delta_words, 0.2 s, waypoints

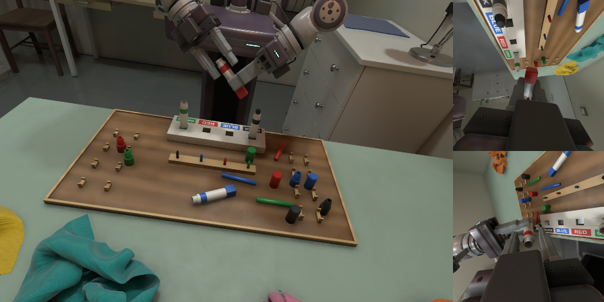R 21 233 552, 68 65 -33, -67 74 8, 42. L 54 259 537, -71 70 -5, -20 -26 -94, 20. Base. Camera 465, 8 66 75, 99 -12 0

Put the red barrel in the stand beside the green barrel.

R away 1 close 40 L right 0 close 20 B500500500
